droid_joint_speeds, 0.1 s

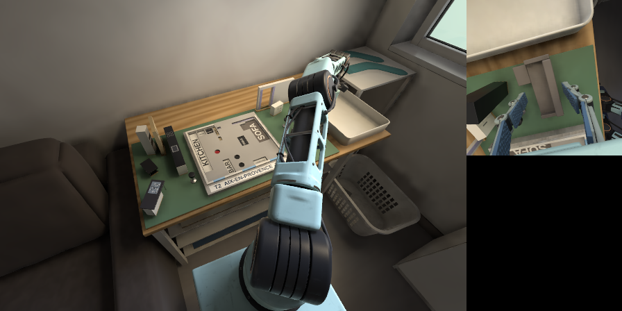R joints 35 74 -35 37 35 75 31, 523 -489 99, 0 0 -100, -100 -6 0, 80. Torso joints 380. Base. Camera -9 108 730, 58 -22 -78, -36 -93 0

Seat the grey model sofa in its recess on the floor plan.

[0.03, 0.19, 0.05, -0.08, 0.01, -0.13, 0.02, 0.42, 0.001, 0.000, 0.000, 0.00]
